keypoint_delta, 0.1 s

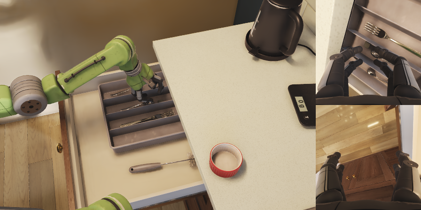R -104 884 211, 0 100 0, 5 0 100, 126, tips 18 -74 147, 18 74 147, -18 74 147, -18 -74 147. L -39 933 767, 35 93 10, -71 33 -62, 27, tips 18 21 147, 18 -22 146, -18 -22 146, -18 22 146. Camera 1786, -1 80 61, 100 2 0

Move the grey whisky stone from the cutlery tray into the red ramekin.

R500500500500500500500500500 L499499499487502515495502503t500500500i500500501m500500501r500500501
